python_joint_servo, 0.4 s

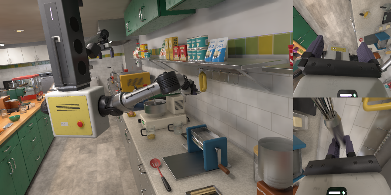R joints 41 117 -45 115 61 -42 -40, 403 -654 1275, 70 -43 -57, 58 -13 80, 20. L joints 145 -4 -126 37 -29 115 -143, 507 28 1572, 0 0 -100, 0 -100 0, 94. Torso joints 752. Base. Camera -1070 -802 1588, 93 31 -21, 29 -95 -11
right.servo_j([0.710, 2.045, -0.789, 2.009, 1.070, -0.732, -0.698])
right.gripper.move(0.020)
left.servo_j([2.526, -0.066, -2.196, 0.645, -0.502, 2.005, -2.503])
left.gripper.move(0.094)
torso.move(0.752)
base.move(0.000, 0.000, 0.000)

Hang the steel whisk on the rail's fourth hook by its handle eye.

right.servo_j([0.728, 1.986, -0.762, 1.762, 1.056, -0.464, -0.938])
right.gripper.move(0.000)
left.servo_j([2.525, -0.069, -2.196, 0.638, -0.502, 2.010, -2.506])
torso.move(0.751)
